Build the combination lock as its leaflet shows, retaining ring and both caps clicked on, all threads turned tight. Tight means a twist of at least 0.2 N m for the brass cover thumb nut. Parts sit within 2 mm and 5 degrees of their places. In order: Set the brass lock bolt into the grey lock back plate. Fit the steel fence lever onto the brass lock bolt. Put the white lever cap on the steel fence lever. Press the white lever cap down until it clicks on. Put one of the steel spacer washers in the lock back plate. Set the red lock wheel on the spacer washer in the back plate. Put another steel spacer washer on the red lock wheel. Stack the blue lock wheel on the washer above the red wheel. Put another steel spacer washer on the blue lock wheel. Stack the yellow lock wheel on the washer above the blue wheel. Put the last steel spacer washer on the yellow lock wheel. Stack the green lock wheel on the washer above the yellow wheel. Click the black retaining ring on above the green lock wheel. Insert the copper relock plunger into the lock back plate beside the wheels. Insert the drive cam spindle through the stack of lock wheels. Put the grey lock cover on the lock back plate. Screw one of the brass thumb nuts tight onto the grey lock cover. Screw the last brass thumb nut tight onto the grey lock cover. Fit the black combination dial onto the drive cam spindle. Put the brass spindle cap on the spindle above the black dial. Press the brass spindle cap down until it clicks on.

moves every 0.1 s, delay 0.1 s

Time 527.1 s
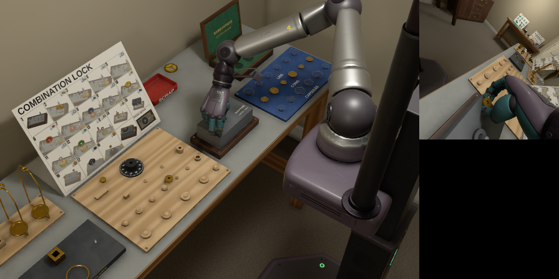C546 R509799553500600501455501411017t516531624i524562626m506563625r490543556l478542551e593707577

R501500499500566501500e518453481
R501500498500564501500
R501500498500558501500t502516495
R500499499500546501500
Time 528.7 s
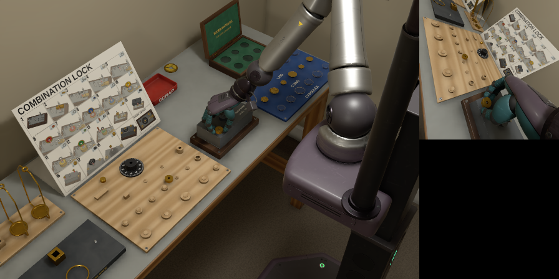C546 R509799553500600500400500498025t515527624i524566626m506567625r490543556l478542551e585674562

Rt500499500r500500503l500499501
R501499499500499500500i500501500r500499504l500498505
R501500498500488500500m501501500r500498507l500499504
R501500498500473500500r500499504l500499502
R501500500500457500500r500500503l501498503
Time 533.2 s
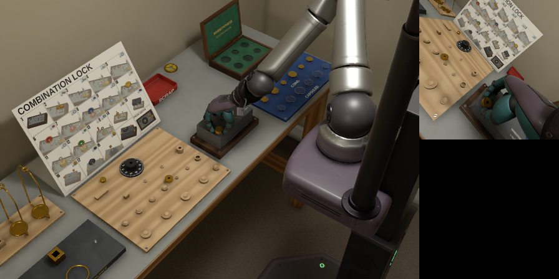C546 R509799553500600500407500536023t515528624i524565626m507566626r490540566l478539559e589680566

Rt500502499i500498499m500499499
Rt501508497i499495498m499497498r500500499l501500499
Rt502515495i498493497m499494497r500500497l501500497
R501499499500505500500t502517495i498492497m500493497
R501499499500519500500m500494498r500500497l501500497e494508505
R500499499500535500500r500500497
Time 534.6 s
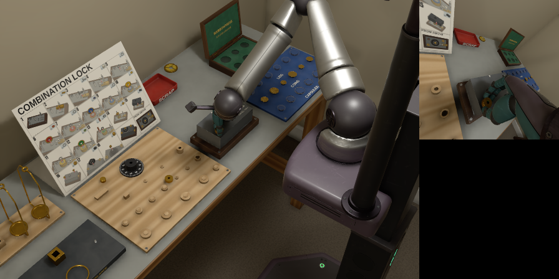C546 R508799553499600500506500600017t514530624i524562625m506563625r490541557l479540552e564695570

R501499499500567499500
R501499499500567499500r500502499l500501499
R501500500500566499500e490516501
R501499500500566500500e494510500
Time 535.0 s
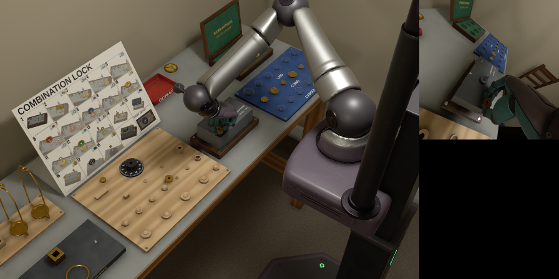C546 R508799553499600500574500567017t514530624i524562625m506563625r490542556l478541551e555703570

R500499500500566500500
R500499500500566500500
R501499500499566500500
R501499500499566500500
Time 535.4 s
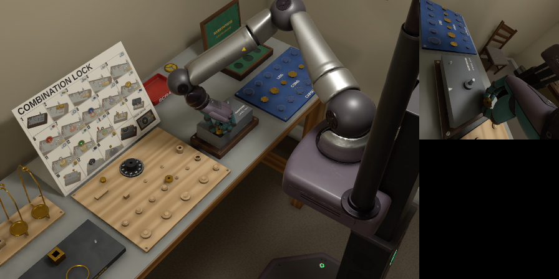C546 R508799553500600501600500497017t514530624i524562625m506563625r490543556l478542551e555707571

R501499500499566501500e536514514
R501500500500566500500e546516515
R501499500500566500500
R501499500500566500500
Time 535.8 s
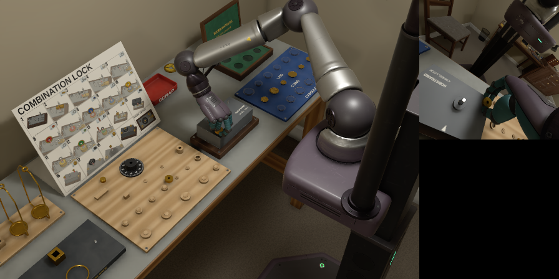C546 R509800553500600500570500429017t514530624i524562625m506563625r490543556l478542551e566711575

R501499500500566501500
R501499500500566501500
R501499500500566501500
R501499499500566501500
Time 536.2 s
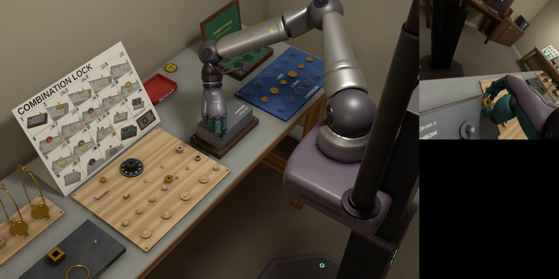C546 R509800553500600501501501400017t514530624i524563625m506563625r490543556l478542551e584710578

R501499499500566501500e549476489
R501499499500566501500
R501500499500566501500e517453481
R501500498500564501500
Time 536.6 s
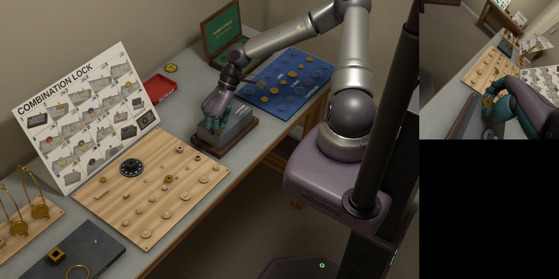C546 R509800553501600501431501427017t515530624i524563625m506563625r490543556l478542551e600702575

R501500498500558501500
R501499499500546501500
R500499500501529501500
hold
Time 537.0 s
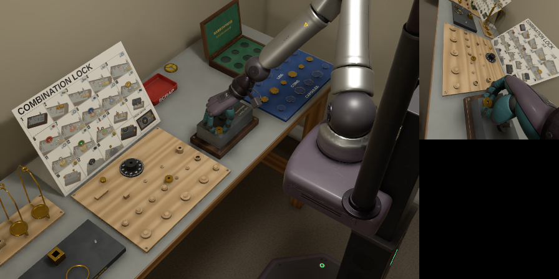C546 R509800553501600499401501486017t514531624i524562625m506563625r490543556l478542551e591680565

R501499500
hold
Rt503515495i498491497m500495498
Rt503513496i498493497
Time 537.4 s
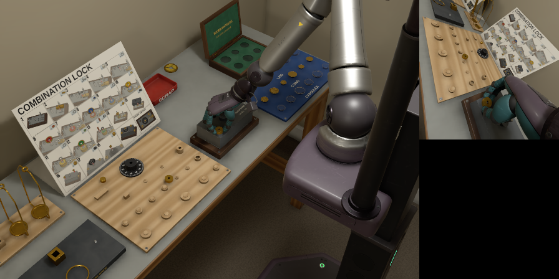C546 R509800553500600500400500499017t514530624i524562625m506563625r490543556l478542551e584674562

Rt501506498i499497499m500498499
Rt500499500i500501500m500501500
Rt500497500i500502500m500503500
Ri500503500m500503500
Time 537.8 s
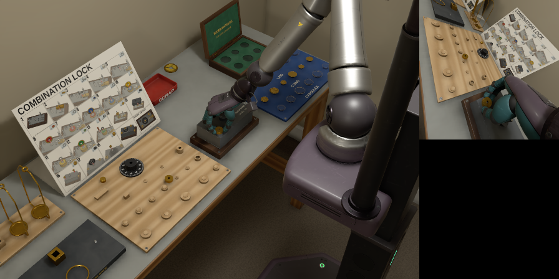C546 R509800553500600500400500499019t515529624i524564625m506564625r490543556l478542551e584674562

Rt500498500
R501499499500499500500t500499500
R500500498499488500500i500501500r500499502l500499501
R500500498499473500500i500501500m500501500r500498506l501498505
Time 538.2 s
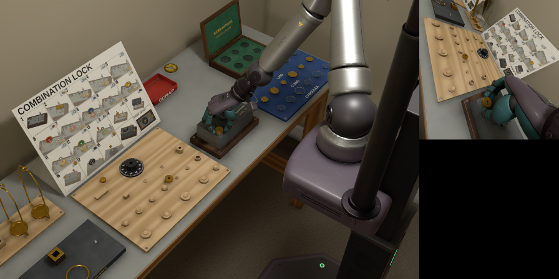C546 R509799553500600500400500498025t515527624i524566625m506567625r490543556l478542551e584674562

R500500500500457500500r500499504l500498504e564574535
R501498503501446501500r500497504l501499506
R501498503500440501500r500498503
R501498502500437501500r500499503l501499502
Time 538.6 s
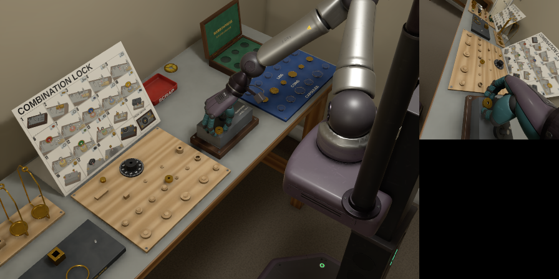C546 R509800552501600501413501451026t515527624i524567625m506568625r490540562l478539557e601693571

R500499500499436500500l500500501
R500499499499435500500r500500502l500500501
R500499498499435500500
R500499498500435500500r500501502
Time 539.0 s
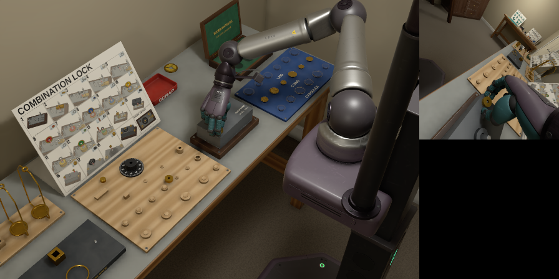C546 R509800553500600501468500405026t515527624i524567625m506568625r490539565l479539559e598714578

R500499498500435499500
R499499498500435499500
R499499498500434499500
R499499498501434499500
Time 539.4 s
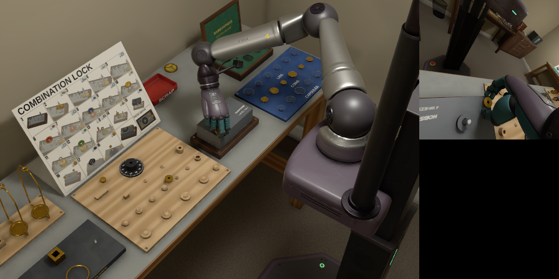C546 R509800553499600500541500409026t515527624i524567625m506568625r490540566l479539559e579718578

R499499498501435499500
R499499498501435499500
R500499498501435499500e459476484
R500499498501435499500
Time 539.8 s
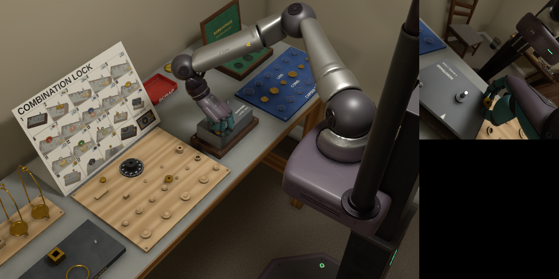C546 R509800553499600499592501461026t515527624i524567625m506568625r490540566l479539559e563715575

R500499498501435499500
R500499498501435500500
R501499499501440500500
R501499499501447500500e499483495
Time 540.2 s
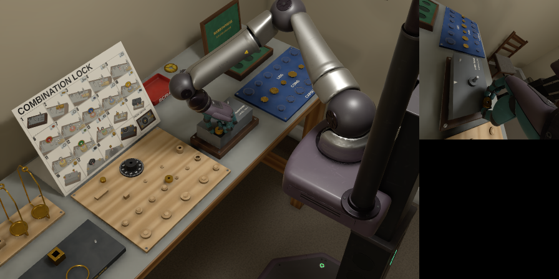C546 R508800553499600500594501535026t515527624i524567625m506568625r490540566l479539559e555707571

R501499499500463499500
hold
R501499499500493500500
hold
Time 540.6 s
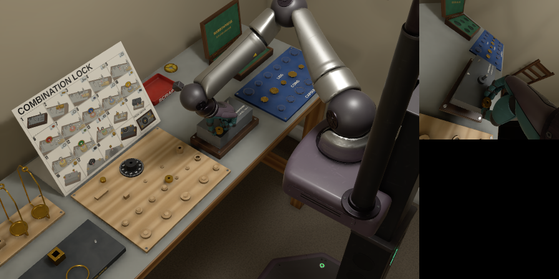C546 R508799553500600500572500569026t515527624i524567625m506568625r490540566l479539559e554702569

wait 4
R501500500
hold
hold
Rt500503500i500496500m500496500
hold
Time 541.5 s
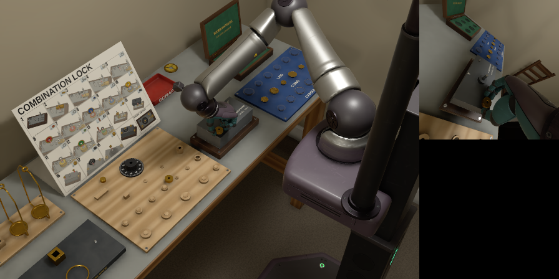C546 R509800552500600500572500569026t515527624i524567625m506568625r490540566l479539559e555702569

R501499500i500495500m500496500
Rt500498500i499500500m500496500
Rt501503499i499498499m500499499r500500499
Rt501511497i499495498m500497498r500500497l500500498
Rt501512497i499494498m500496498l501500497
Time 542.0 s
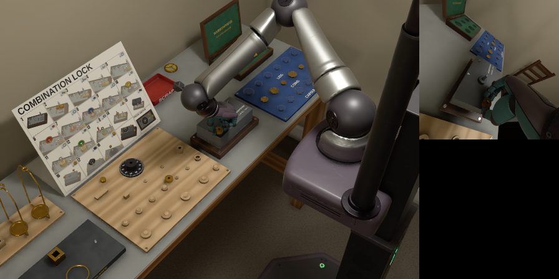C546 R509799553500600500572500569020t515528624i523564625m506564625r490540566l479539559e555702569

Rt501510498r500500497
R501499500500506500500r500500497l501501498
R501499500500520500500m500495499r500500497l500500498
R501499500500537500500t501511497i500494498m500495498r500500497l500500498
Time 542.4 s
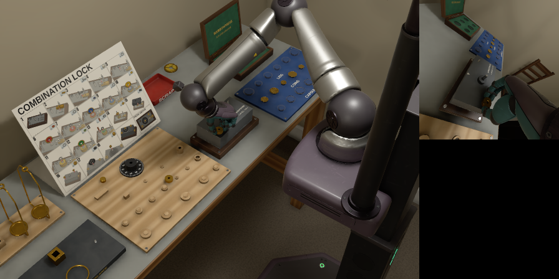C546 R509800553500600500575500567019t515530624i523563625m506563625r490540562l479540556e555702569

R501500500500552500500i500494499m499494498r500500497l500500498e500519505
R501500500500562500500t502512497i499494499l500501498
R501499500500567500500t502514496i499493498m499493497r500501498l500501498
R501499500500568500500t503515496i499492498r500501498l500501498
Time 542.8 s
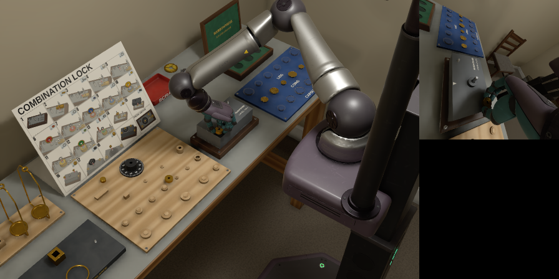C546 R509800553500600500599500514018t514530624i524563625m506563625r490540558l479540553e555707571

R501500500500569500500t503516496e529517513
R501500500499569500500m500492498r499501499l500501499
R501500500499569500500
R501500500499569500500
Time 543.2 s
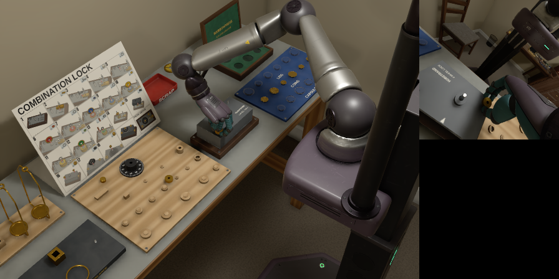C546 R509800553500600500579500439017t514530624i524562625m506563625r490541557l478542551e562712575

R501500500500569501500i498492497r500502499
R502500500500569501500
R502500500500570501500
R502500500500570501500
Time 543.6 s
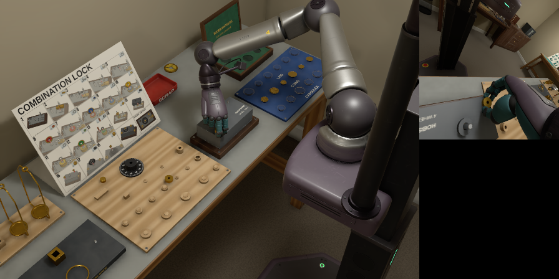C546 R509800553500600500511500401017t514530624i524562625m506563625r490543556l478542551e579712578

R501500500500570501500
R502499500500567501500
R502499500500561501500
R502499500500549501500e520468486
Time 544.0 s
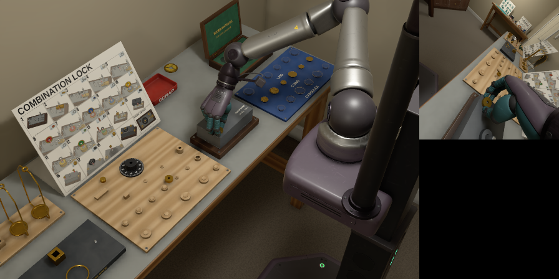C546 R509800553501600500437501422017t512531624i524562625m506563626r490543556l478542551e598705576

R501499500500530501500t507515496m500491496
hold
R501499500501505501500
hold
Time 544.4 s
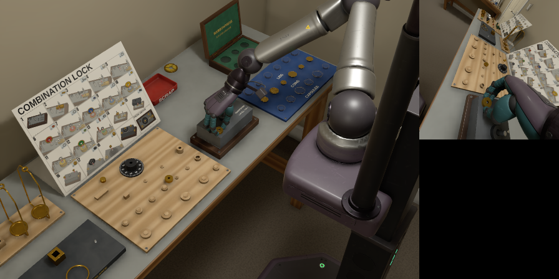C546 R509800553500600499415500448016t511531624i524562625m506563626r490543556l478542551e602697573

Rt509515496
hold
Rt509513496m500492496
Rt503505499i499497499m500497499
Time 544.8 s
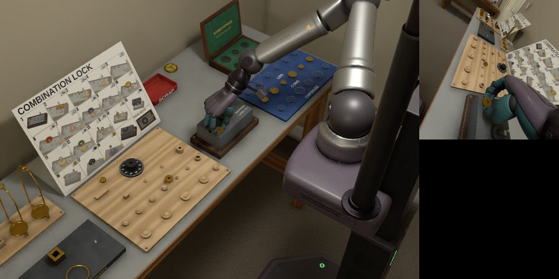C546 R509800553500600499414500449017t512531624i524563625m506563625r490543556l478542551e603697572

Rt500499500i500501500m500501500
Rt500497500i500503500m500503500
Rt500495500i500504500m500504500
R501500499t501494500i499505500m500505500r500498504l500499503
Rt502496501i499504500m500503500r500499503
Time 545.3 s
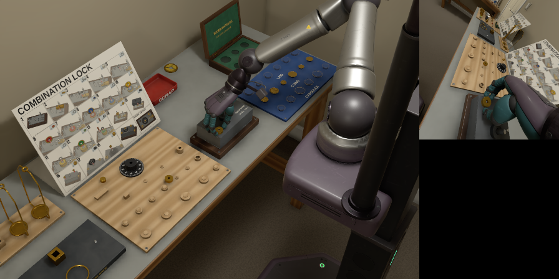C546 R509799553500600500414500449025t511527624i525567625m506568626r490543556l478542551e603696572

Rt503498500i499501500r500498506l501498506
R501500498500499500500r500500504l500499503
R500500499500489500500t502500500r500500504l500500503
R500499499500475500500r500500502l500500502
